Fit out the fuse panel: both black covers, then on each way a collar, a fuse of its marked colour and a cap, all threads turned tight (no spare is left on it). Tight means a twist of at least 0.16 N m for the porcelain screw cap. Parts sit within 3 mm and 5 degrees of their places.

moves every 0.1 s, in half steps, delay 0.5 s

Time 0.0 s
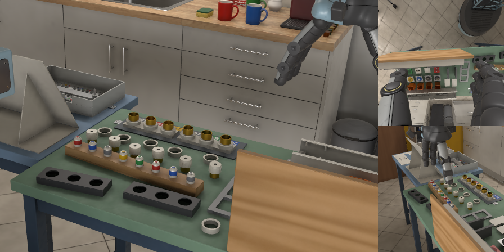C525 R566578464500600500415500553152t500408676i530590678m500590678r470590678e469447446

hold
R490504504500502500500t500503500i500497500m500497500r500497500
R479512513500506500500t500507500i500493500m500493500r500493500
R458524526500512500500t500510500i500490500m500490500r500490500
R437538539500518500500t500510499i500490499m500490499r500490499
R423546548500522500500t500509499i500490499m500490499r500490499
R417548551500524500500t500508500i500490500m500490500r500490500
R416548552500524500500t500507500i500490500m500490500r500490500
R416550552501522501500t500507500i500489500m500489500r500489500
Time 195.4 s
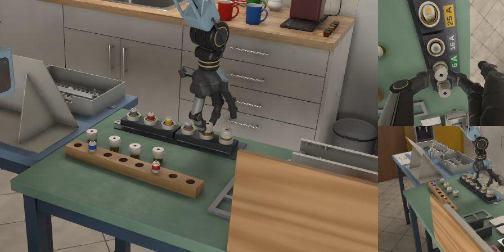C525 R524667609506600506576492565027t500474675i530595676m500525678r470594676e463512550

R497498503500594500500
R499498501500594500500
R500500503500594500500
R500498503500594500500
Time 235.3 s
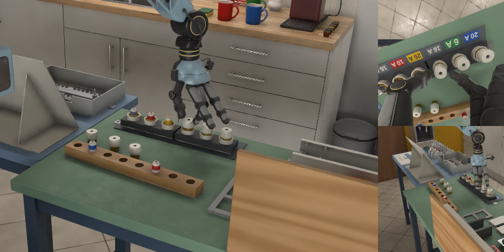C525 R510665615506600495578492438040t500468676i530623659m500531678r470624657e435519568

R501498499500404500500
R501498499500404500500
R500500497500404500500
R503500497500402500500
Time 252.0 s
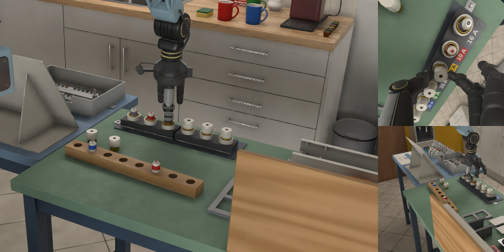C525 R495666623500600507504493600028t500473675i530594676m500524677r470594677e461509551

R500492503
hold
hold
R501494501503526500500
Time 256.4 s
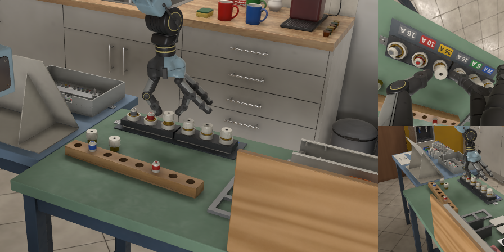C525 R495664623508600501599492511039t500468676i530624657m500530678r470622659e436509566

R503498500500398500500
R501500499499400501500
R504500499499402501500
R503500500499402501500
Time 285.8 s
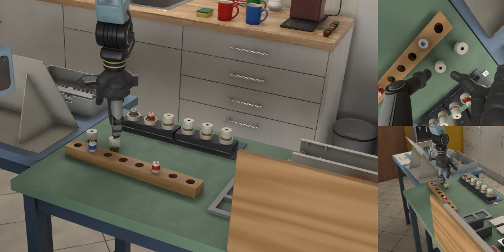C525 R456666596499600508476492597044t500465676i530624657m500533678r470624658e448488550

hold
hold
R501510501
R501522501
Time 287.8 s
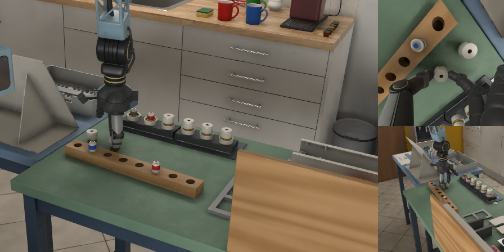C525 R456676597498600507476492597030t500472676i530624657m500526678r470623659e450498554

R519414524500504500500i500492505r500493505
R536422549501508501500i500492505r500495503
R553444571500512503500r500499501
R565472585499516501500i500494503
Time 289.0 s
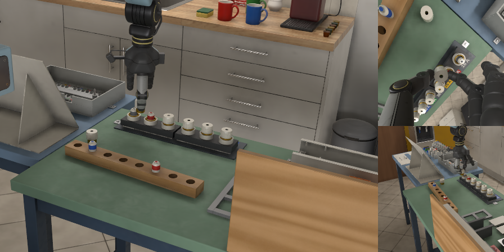C525 R477655624499600507493493600027t500474675i530599675m500524677r470607671e454496551

R500500500503500500500
hold
hold
hold
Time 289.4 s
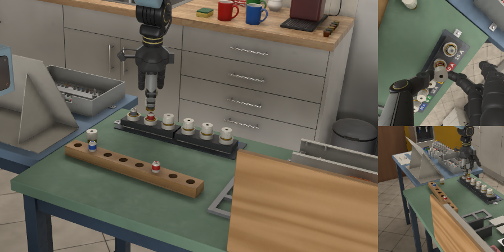C525 R482658630499600507496493600027t500474675i530594676m500524677r470603674e455502553

R499502499499500499500
R500506500497500500500
R499510501497500500500
R500512500
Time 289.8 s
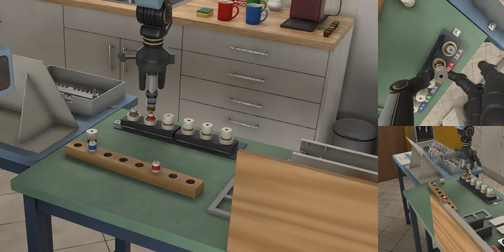C525 R482658630499600508496492600027t500474675i530594676m500524677r470603674e455502553

R500512500
R500510500
R499510501
R500510500
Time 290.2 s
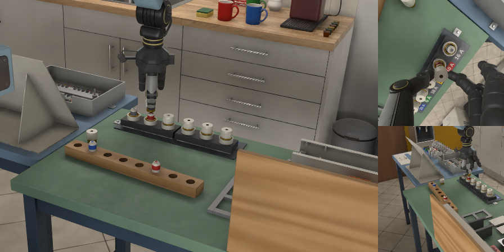C525 R482659630499600507496493600027t500474675i530594676m500524677r470603674e455504553

R500510500
R500510500
R500510500
R500510500
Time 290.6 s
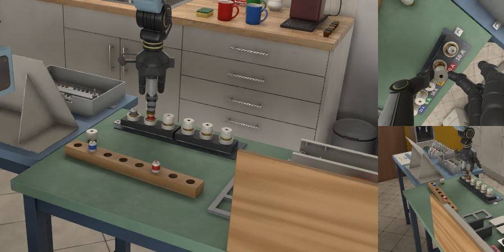C525 R482662630500600507496493600027t500474675i530594676m500524677r470603674e455506554

R500510500
R499512499
R499512499
R500510500
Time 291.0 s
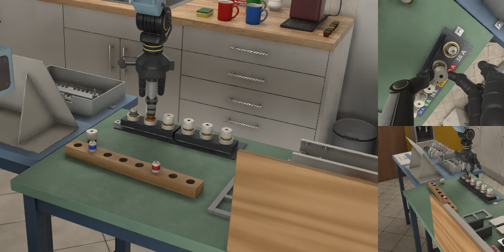C525 R482664630500600507496493600027t500474675i530594676m500524677r470603674e455507555

R500500500
hold
hold
hold
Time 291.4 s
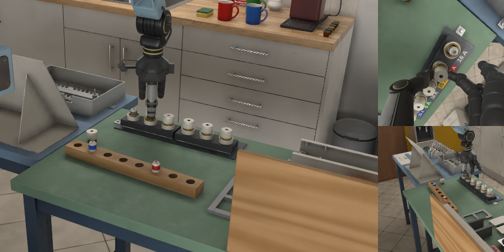C525 R482666630500600507496493600027t500474675i530594676m500524677r470603674e455509555

hold
hold
R499500501500534500500
R499500501500568500500
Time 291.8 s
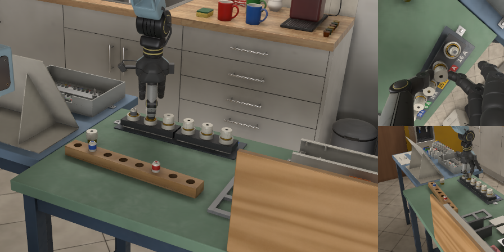C525 R482666630500600507496493600027t500474675i530594676m500524677r470603674e455509555

R499500501500582500500
R499500501500576500500
R500496503500550500500
R500492503
R501492501
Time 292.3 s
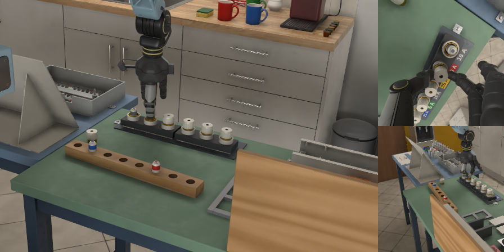C525 R482666630501600506520494598027t500473675i530594676m500524677r470603674e451508557

hold
hold
R499494501501526499500
R499496501501556499500
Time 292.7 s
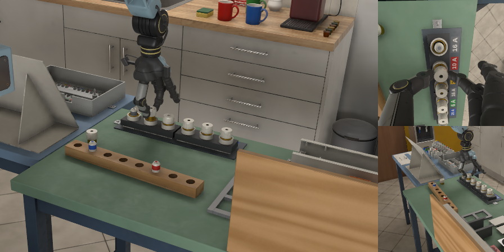C525 R482666630503600505554494584027t500473676i530594676m500524677r470603674e445508561

R499496501500580500500
R500496503501596501500
R501496504501602501500
R501494504500604500500
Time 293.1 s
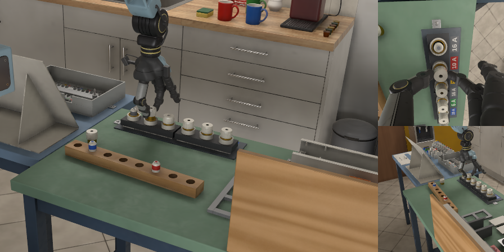C525 R482666630504600505559493580027t500473676i530594676m500523678r470603674e444507561

R501496504500604500500
R501496504501602499500
R504494504501600499500
R504494504500598500500
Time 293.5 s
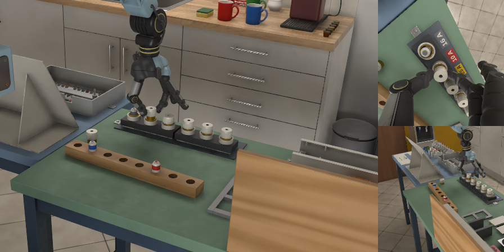C525 R482666630506600502598494520027t500473676i530594676m500523678r470603674e434509566

R504496504500600500500
R506496503501600499500
R506494503501600499500
R507494501501600501500
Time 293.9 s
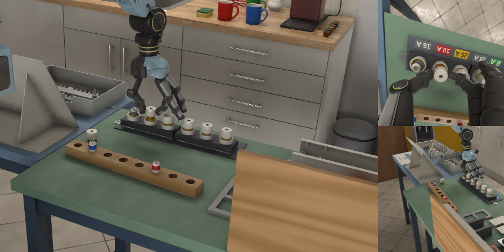C525 R482666630506600498590494457027t500473676i530594676m500523678r470603674e423514571

R507496501501596501500t500509497m500489496r500504498
R508496500500586500500t500503499m500496499r500502499
R507496498500570500500t500499500m500499500r500499500
R506496500500540500500m500499500r500498501
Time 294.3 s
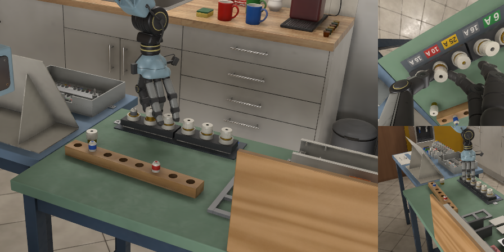C525 R482666630503600495539494408027t500473676i530594676m500524678r470603674e417519574

R504498499500514500500t500498500m500500499
R501498499r500497502
Rt500496500i500504498m500502499r500501500
Rt500496500m500504500r500502499
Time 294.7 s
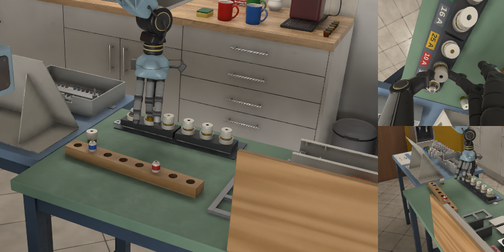C525 R482666630499600494478494403030t500473676i530594676m500526678r470604673e415523575

Rm500504500r500504498
R500500500500496500500i500510495m500502500r500509494
R494498500497472500500i500515491r500508495
R490494502497444500500i500516490r500513490
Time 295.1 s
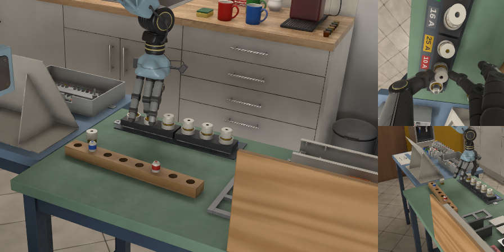C525 R483666630499600495472494404033t500471676i530595676m500527678r470602674e415523576

R492490503497420500500i500515490r500509493
R497488500499408499500i500511492r500513490
R499490499499404499500i500509493r500510492
R499494499499402499500r500507494
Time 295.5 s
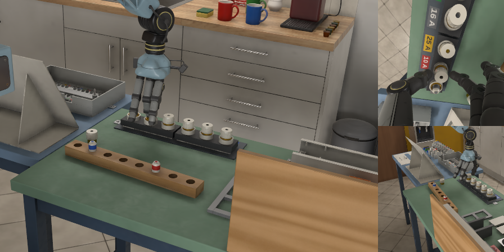C525 R482666630499600494480494402040t500468676i530605671m500531678r470608670e415523575

R499498499499402499500i500504497
R499500499500402500500
R500498497500402500500r500501499
R499500496500402500500
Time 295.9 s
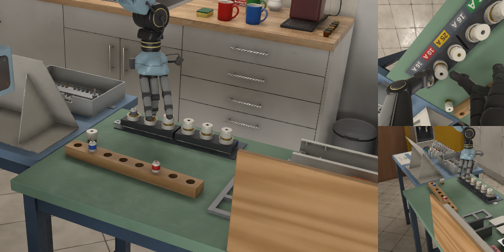C525 R481664630504600493542492409040t500467676i530621660m500531678r470622660e416518574

R500500497500404500500
R500500497500402500500
R501498499500400500500
R501500499500398500500
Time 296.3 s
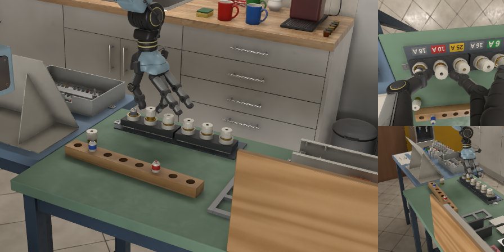C525 R481664630508600497591492460040t500467676i530625657m500531678r470624657e422512571

R501500499500398500500
R503500497500400500500
R503498497500400500500
R503500497500398500500
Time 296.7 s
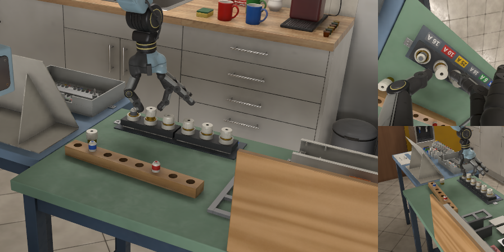C525 R481663630508600503591492540040t500467676i530625657m500531678r470624657e432506566

R503500500499398501500
R503502500499402501500
R503500500500402500500
R501500499500402500500
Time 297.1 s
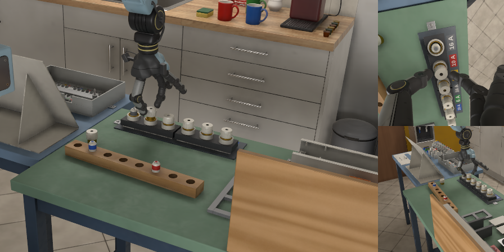C525 R481663630505600507548491587040t500467676i530625657m500531678r470624657e445504560

R501500501500402500500
R501502501499404501500
R501500501499406501500
R501500501500406500500
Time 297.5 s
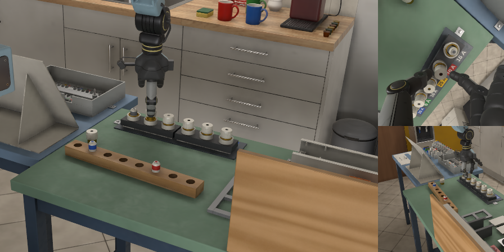C525 R481664630499600508477492597040t500467676i530625657m500531678r470624657e458507552

R501500501500406500500
R499504501500408500500
R500504503500408500500
R500504503500406500500
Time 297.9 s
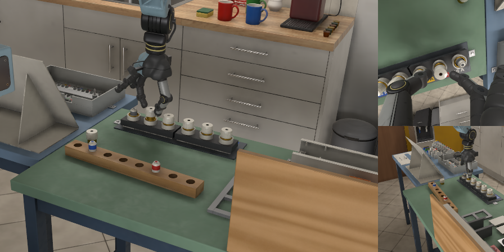C525 R482664630494600504419493559040t500467676i530625657m500531678r470624657e468513546

R499504501500408500500t500503500m500498500
R499506501500418500500t500505500m500495500
R499504501500434500500t500505500m500491500
R499502501500464500500t500505500m500496500
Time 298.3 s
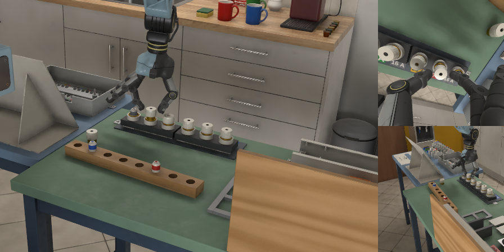C525 R482664631493600499401493486040t500467676i530625657m500531678r470624657e474520544

Rt500505500m500499500
Rt500504499i500499501m500495499r500499501
Rt500507497i500496503m500488496r500493506
R499500499500508500500t500511496i500492507m500481493
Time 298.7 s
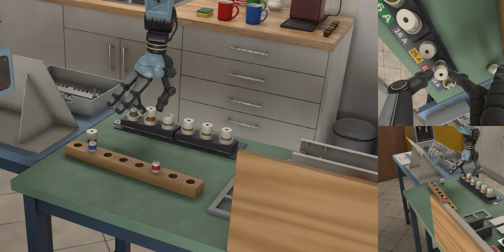C525 R482665631494600496421493439032t500471676i530625657m500526678r470624657e476525543

R500500497500534500500i500492506r500492506
R501500499500560500500t500512496i500492506r500492506
R501500499500580500500i500492506r500492506e485476510
R500500497500590500500i500492505r500492505
R500500497500594500500i500492505r500492505
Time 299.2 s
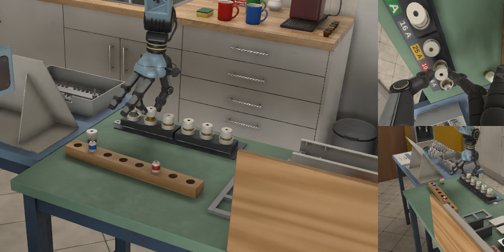C525 R482665631494600495424493436028t500473676i530622659m500525678r470621660e476525543

R499500496500594500500i500492505m500483495r500492505
R497500497500594500500i500492505r500492505
R497500497500596500500i500492504r500492504
R497500497500596500500
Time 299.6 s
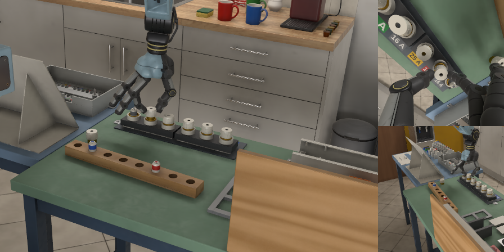C525 R482665631493600498403493477027t500473676i530612667m500524677r470612667e473521544

R497500497501596501500
R496500499500596500500i500496502r500496502
R494500497500598500500
R496500499500598500500
